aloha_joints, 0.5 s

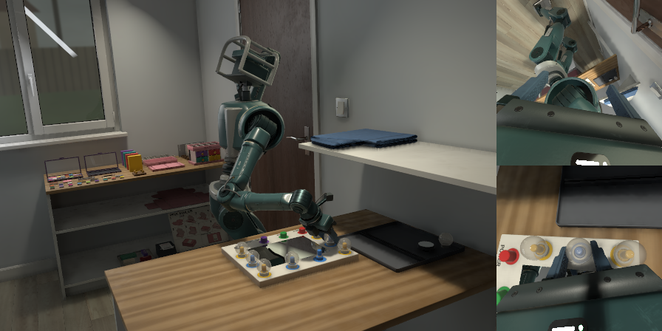R joints -38 27 62 98 -96 87 -76, 206 -547 47, 55 31 -77, 52 -85 3, 41. L joints 153 -6 76 125 20 105 126, 100 364 416, 14 -57 -81, 84 -37 40, 110. Torso joints 381. Base. Camera -255 -1894 618, 14 97 -21, 99 -15 -6
[2.668, -0.104, 1.327, 2.188, 0.344, 1.824, 2.192, 1.00, -0.655, 0.478, 1.089, 1.714, -1.683, 1.521, -1.331, 0.38, 0.381, 0.000, 0.000, 0.000]

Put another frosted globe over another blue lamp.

[2.669, -0.104, 1.326, 2.184, 0.343, 1.828, 2.193, 1.00, -0.657, 0.491, 1.087, 1.707, -1.671, 1.544, -1.315, 0.52, 0.380, 0.000, 0.000, 0.000]
